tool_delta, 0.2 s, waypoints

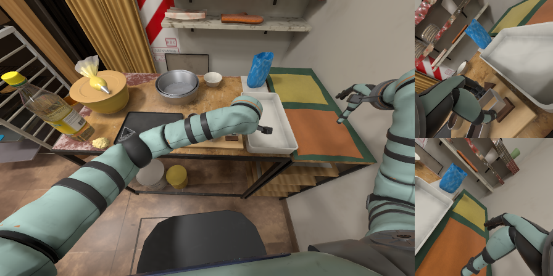R 424 304 322, 6 99 15, 36 -17 92, 81, tips 13 -10 103, 18 89 104, 3 90 105. L 104 417 320, -1 100 0, -4 0 -100, 30, tips 13 -18 104, 17 -60 105, 4 -61 105. Base. Camera 497, 1 83 56, 100 -1 0

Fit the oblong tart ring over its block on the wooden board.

R500500500t500500500i500500500 L508502515501501500485t501488498i500507499m499505499 B500500500
